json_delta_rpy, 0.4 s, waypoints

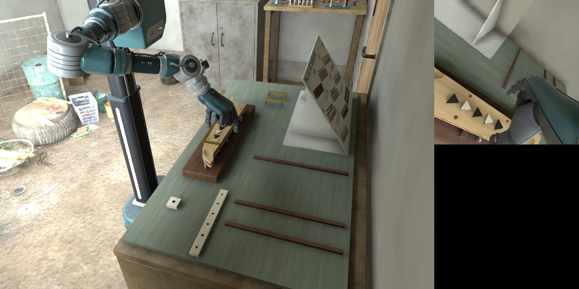R 484 -283 107, -1 0 -100, 100 0 -1, 54, tips 15 0 124, 15 94 126, 6 44 74, -10 40 66, -21 40 59. Base. Camera 810 -1137 700, -31 75 -59, 94 35 -4

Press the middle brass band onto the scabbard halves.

{"arm": {"position": {"x": 29.7, "y": 100.2, "z": 12.5}, "rotation": {"roll": 0.0, "pitch": 0.1, "yaw": 0.0}, "grip": 0.57, "thumb": {"thumb_x": 0.0, "thumb_y": -0.3, "thumb_z": 0.0}, "index": {"index_x": 0.0, "index_y": 0.2, "index_z": 0.0}, "middle": {"middle_x": 0.0, "middle_y": 0.4, "middle_z": -0.3}, "ring": {"ring_x": -0.1, "ring_y": 0.4, "ring_z": -0.7}, "little": {"little_x": -0.2, "little_y": -0.2, "little_z": 0.6}}, "base": {"forward": 0.0, "left": 0.1, "turn_left": 0.0}}
